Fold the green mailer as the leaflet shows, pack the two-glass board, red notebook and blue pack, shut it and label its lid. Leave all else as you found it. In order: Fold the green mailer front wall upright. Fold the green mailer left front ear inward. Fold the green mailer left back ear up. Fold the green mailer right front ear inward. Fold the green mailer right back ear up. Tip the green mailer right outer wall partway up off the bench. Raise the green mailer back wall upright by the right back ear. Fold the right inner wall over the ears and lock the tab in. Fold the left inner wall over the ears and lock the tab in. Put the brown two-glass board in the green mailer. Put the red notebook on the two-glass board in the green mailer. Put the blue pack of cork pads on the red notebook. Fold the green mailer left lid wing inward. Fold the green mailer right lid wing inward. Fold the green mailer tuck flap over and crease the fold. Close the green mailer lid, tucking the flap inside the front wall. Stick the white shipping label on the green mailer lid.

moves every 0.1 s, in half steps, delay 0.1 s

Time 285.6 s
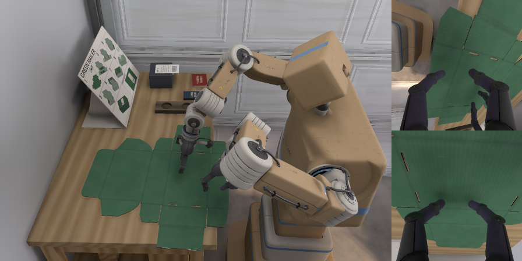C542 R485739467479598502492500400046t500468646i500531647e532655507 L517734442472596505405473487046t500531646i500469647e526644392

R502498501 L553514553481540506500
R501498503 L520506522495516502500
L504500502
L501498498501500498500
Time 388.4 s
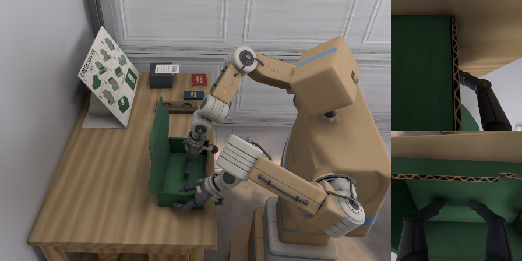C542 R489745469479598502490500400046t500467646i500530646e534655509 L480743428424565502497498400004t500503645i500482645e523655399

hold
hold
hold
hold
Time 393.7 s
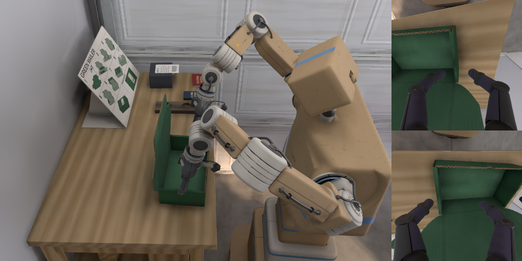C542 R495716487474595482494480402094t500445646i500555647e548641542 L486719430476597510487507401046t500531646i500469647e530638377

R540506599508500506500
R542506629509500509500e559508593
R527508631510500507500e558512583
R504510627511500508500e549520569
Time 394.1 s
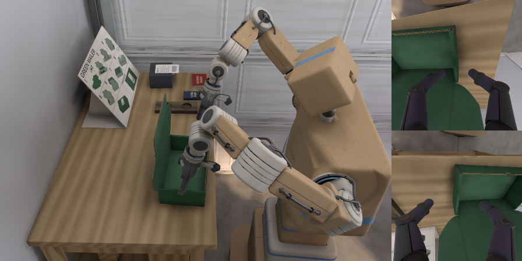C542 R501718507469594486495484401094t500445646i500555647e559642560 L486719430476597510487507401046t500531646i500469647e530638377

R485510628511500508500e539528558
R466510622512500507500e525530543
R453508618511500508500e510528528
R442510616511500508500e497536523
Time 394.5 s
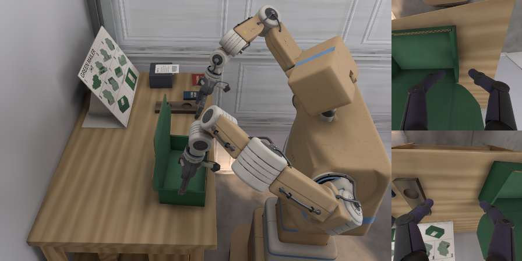C542 R497720533465593493497491400094t500445646i500555647e566648570 L486719430476597510487507401046t500531646i500469647e530638377

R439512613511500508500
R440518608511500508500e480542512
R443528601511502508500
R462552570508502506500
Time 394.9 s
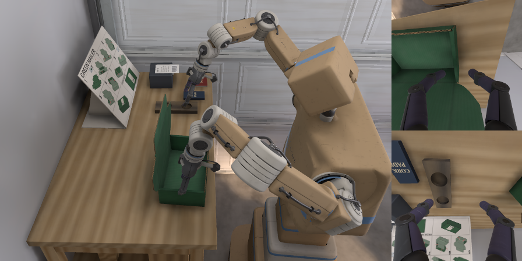C542 R484724557460592498498497400094t500445646i500555647e564656574 L486719430476597510487507401046t500531646i500469647e530638377

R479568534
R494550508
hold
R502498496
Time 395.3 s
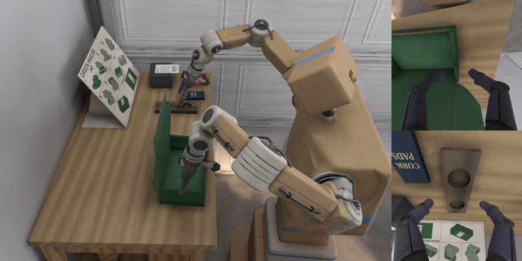C542 R480735564458591501497499400094t500445646i500555647e562662575 L486719430476597510487507401046t500531646i500469647e530638377

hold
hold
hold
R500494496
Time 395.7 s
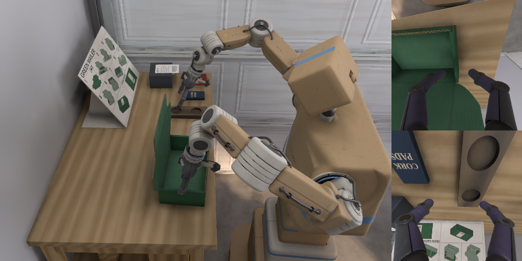C542 R480735564458591501497500400094t500445646i500555647e562662575 L486719430476597510487507401046t500531646i500469647e530638377

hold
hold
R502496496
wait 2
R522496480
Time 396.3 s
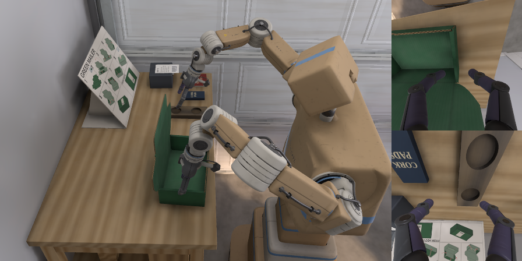C542 R480735564458591501497500400094t500445646i500555647e562661575 L486719430476597510487507401046t500531646i500469647e530638377

R543496462
R555496452
R550496454
R530498470500500500500
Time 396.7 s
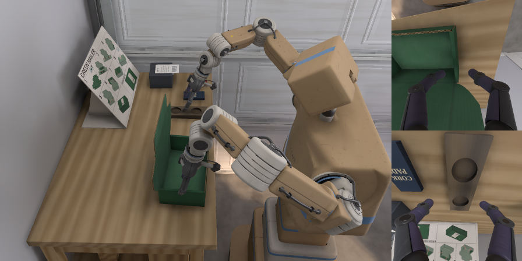C542 R489735556457590501497500400094t500445646i500555647e567661578 L486719430476597510487507401046t500531646i500469647e530638377

R514498487
hold
hold
R497522496t500507500i500494500
R495546493i500488500
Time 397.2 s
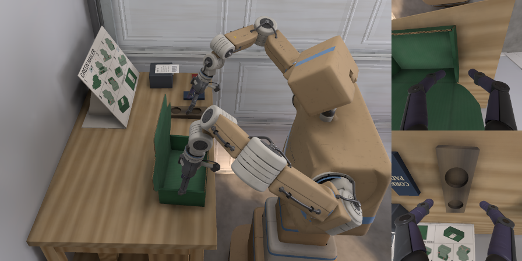C542 R490735554457590501497500400093t500445646i500555647e566662578 L486719430476597510487507401046t500531646i500469647e530638377

R497552494
R499538497t500507500i500495500
R501520498t500499500i500497500
Rt500507500i500485499
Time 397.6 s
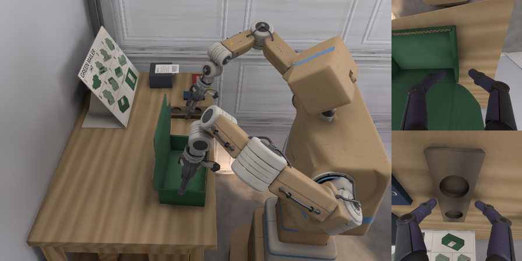C542 R489745554458591501497500400074t500454646i500544647e564666578 L486719430476597510487507401046t500531646i500469647e530638377

Rt500501500i500499500
Rt500503500
hold
Rt500504500i500495500
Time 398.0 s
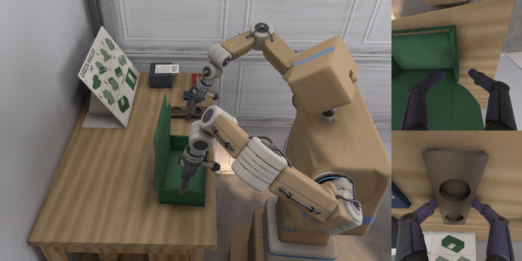C542 R489745554458591501497500400069t500456646i500541647e564666578 L486719430476597510487507401046t500531646i500469647e530638377

Rt500504500i500495500
Rt500500499i500495500
Rt500498500i500495500
Rt500498500i500495500
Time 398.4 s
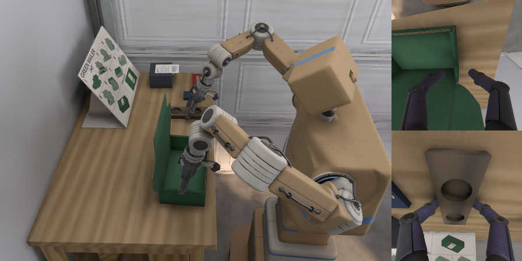C542 R489745554458591501497500400063t500458646i500538647e564666578 L486719430476597510487507401046t500531646i500469647e530638377

Ri500499500
Rt500508499i500492498
Rt500515498i500483496
Rt500519497i500475493
R504486497
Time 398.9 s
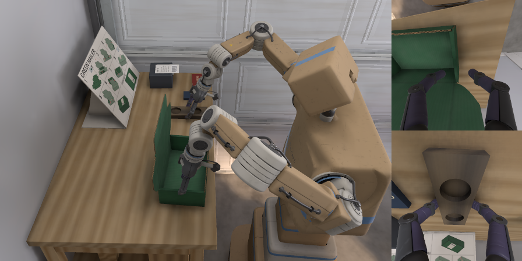C542 R489746554458591501497500400059t500459646i500534646e564666578 L486719430476597510487507401046t500531646i500469647e530638377

R504474497t500519497i500474493
R505456498
R510444499
R513436498
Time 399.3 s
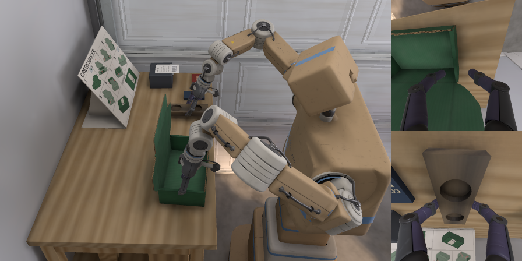C542 R490738554457590501497500400058t500460646i500534646e566664579 L486719430476597510487507401046t500531646i500469647e530638377

R514436496
R509458496
R505480498
hold
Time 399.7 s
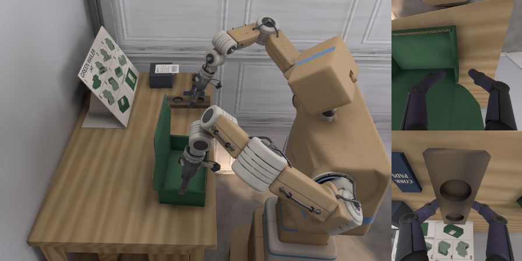C542 R492730554458591501497500400058t500460646i500534646e568661578 L486719430476597510487507401046t500531646i500469647e530638377

R501496498
R506494489500496500500 L506496492504500500500t500496500i500505500
R519486451500478500500 L524494459524504497500
R537474411502456501500e503484495 L545492424546510495500t500496500i500505500
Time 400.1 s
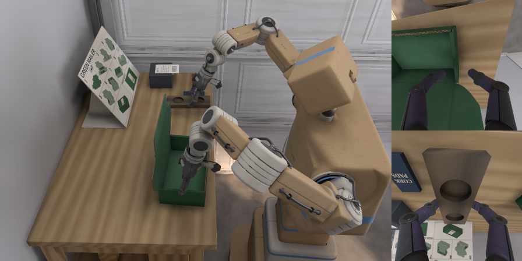C542 R493730550458591498503499400058t500460646i500534646e568660578 L487718428477596516486513402040t500529646i500472647e531639369

R546468384502444501500e499476488 L559490402560514494500t500496500i500505500
R543470382500442500500e492478485 L560492410559514495500t500496500i500504500
R535476385498442499500e480480478 L540494447538508498500t500499500i500501500
R527478383498440499500 L517496482514504499500t500495499i500509498
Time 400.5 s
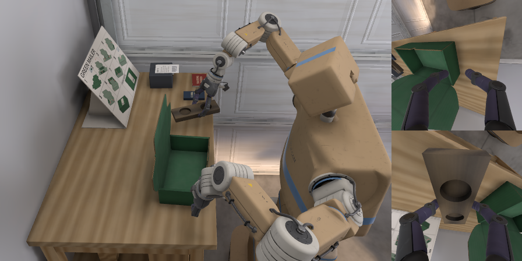C542 R501724526461591483541501409058t500460646i500534646e568655576 L498717412482584551479547414031t500524646i500477647e541653330

R512480384498438499500 L502496501503502499500t500498500i500501500
R501484385500440500500 Lt500495499i500508498
R487486384500442500500 Lt500500501i500497501
R479488387498446499500e437484427 Lt500501501
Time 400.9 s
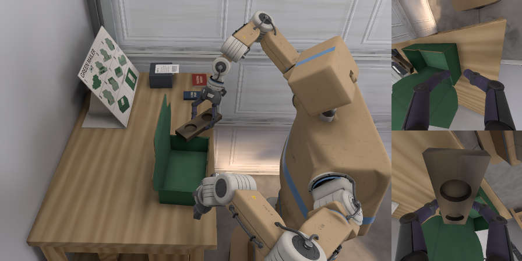C542 R502721502472591469575501434058t500460646i500534646e557651565 L498717412483584552479548415022t500521645i500482645e542654329

R472490387498446499500e435488418 Li500496501
R467492392499448502500e437494410
R463494387499446502500e438498396
R464498394497450501500e447504392
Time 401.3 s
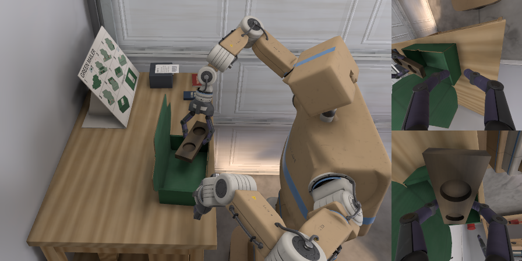C542 R495720479486591461594500467058t500460646i500534646e544649547 L498717412483584552479548415028t500522646i500478646e542654329

R468518412497458501500
R473544440499470502500
R481564472499484502500
R488578493
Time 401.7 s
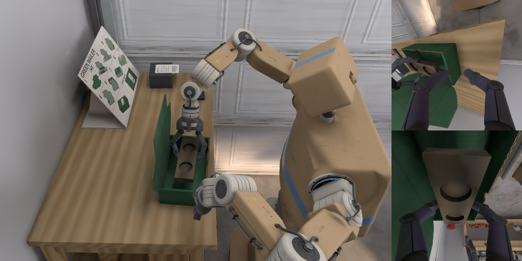C542 R490728464497591458600499490058t500460646i500534646e536654531 L498717412483584552479548415028t500522646i500478646e542654329

R492578507
R494568506
R498548504
R501530503
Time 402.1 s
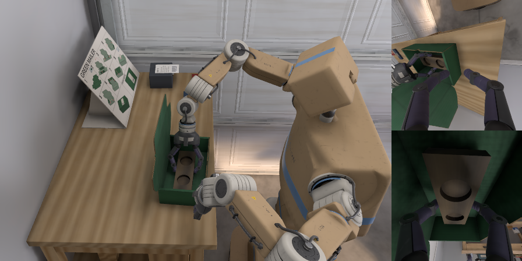C542 R488743464497591458600499490058t500460646i500534646e532663531 L498717412483584552479548415028t500522646i500478646e542654329

R501512503
hold
R504498502
hold
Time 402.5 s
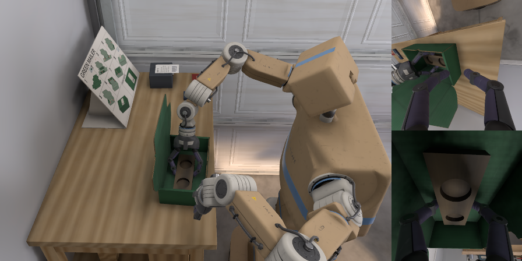C542 R488745464496591458600500490058t500460646i500534646e532664531 L498717412483584552479548415028t500522646i500478646e542654329

Rt500514498i500480496
Rt500505500i500493499
Rt500499500i500501500
R501496503t500497500i500503500
R501488503t500495500i500505500
R504456502t500483500i500520500
R507420504t500481500i500524500
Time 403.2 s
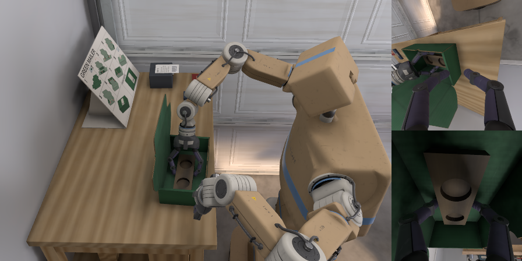C542 R488744465496591458599500490067t500455646i500539646e533662531 L498717412483584552479548415028t500522646i500478646e542654329

R517392511t500487500i500519500
R526390528500504500500i500509500
R527430569501530503500i500502500e543456568
R521474609502558505500e551480607
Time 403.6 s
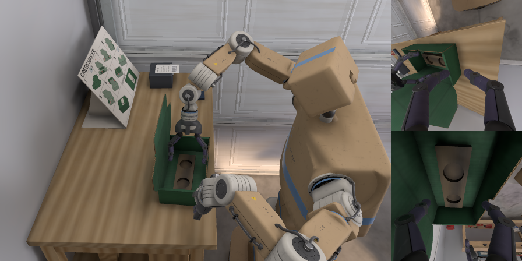C542 R491723468494591458599501486105t500439646i500560647e540651539 L498717412483584552479549415028t500522646i500478646e542654329

R519498630499572506500e555500613
R517502634499574506500e559506602
R518502632501574507500
R516502631502576505500
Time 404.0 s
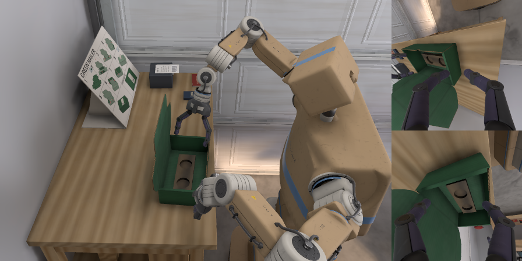C542 R493723495470590467580505440104t500439646i500560647e552651561 L498717412483584552479548415028t500522646i500478646e542654329

R516500631502576505500
R514502630502576505500
R514502630502576508500e543504534
R513502627503576506500e537498524
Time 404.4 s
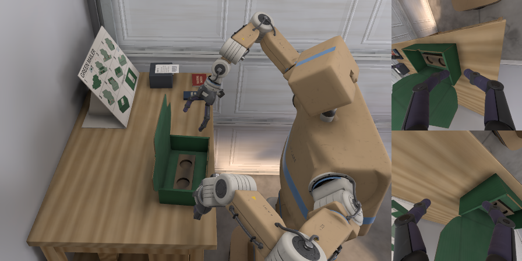C542 R496724522453588488537507408104t500439646i500560647e564654573 L498717412483584552479548415028t500522646i500478646e542654329

R513500627502576505500
R511500631502578505500
R511500631502578508500e513494505
R512502629503576506500e508486498
